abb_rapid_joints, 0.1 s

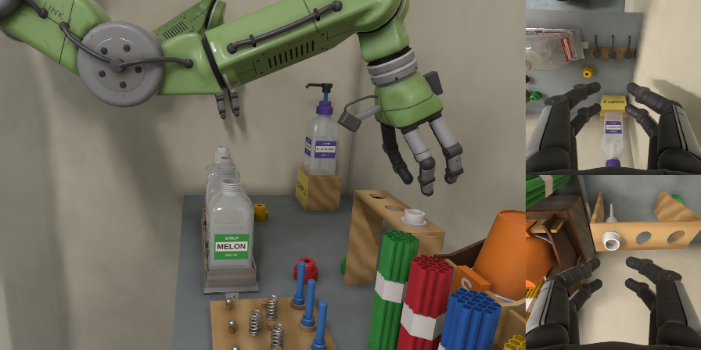R joints 12 24 23 68 150 105 52, 695 -312 1014, 46 -5 -89, 11 99 1, 36, tips 18 -26 147, 18 26 147, -18 26 146, -18 -26 146. L joints 17 -4 51 77 126 147 9, 527 313 1025, 21 -2 -98, 11 99 0, 36, tips 18 26 147, 18 -26 146, -18 -26 146, -18 26 146. Torso joints 804. Base. Camera 314 -778 1156, 27 92 -27, 96 -27 5
T_ROB_R: MoveAbsJ [11.7,23.5,23.1,67.6,149.7,105.0,52.0], vmax, fine, tool0;
T_ROB_R: g_MoveTo 35.6;
T_ROB_R: Set_thumb [18.4,-25.8,146.5];
T_ROB_R: Set_index [18.4,25.8,146.6];
T_ROB_R: Set_middle [-18.4,25.7,146.4];
T_ROB_R: Set_ring [-18.4,-25.6,146.4];
T_ROB_L: MoveAbsJ [17.3,-3.8,50.6,76.8,125.9,147.0,9.3], vmax, fine, tool0;
T_ROB_L: g_MoveTo 36.2;
T_ROB_L: Set_thumb [18.5,26.2,146.6];
T_ROB_L: Set_index [18.4,-26.1,146.4];
T_ROB_L: Set_middle [-18.4,-26.5,146.4];
T_ROB_L: Set_ring [-18.4,26.5,146.4];
Set_torso [804.2];
Set_base [0.0,0.0,0.0];

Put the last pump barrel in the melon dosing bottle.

T_ROB_R: MoveAbsJ [11.9,24.2,22.6,67.0,150.3,103.8,52.2], vmax, fine, tool0;
T_ROB_R: g_MoveTo 35.4;
T_ROB_R: Set_thumb [18.4,-25.6,146.9];
T_ROB_R: Set_index [18.4,26.4,146.8];
T_ROB_R: Set_middle [-18.4,25.7,146.6];
T_ROB_R: Set_ring [-18.4,-25.5,146.6];
T_ROB_L: MoveAbsJ [17.4,-3.9,50.7,76.8,125.9,147.1,9.2], vmax, fine, tool0;
T_ROB_L: g_MoveTo 36.5;
T_ROB_L: Set_thumb [18.7,26.6,146.6];
T_ROB_L: Set_index [18.4,-26.8,146.6];
T_ROB_L: Set_middle [-18.4,-26.5,146.7];
T_ROB_L: Set_ring [-18.4,26.8,146.3];
Set_base [0.1,-0.2,0.0];
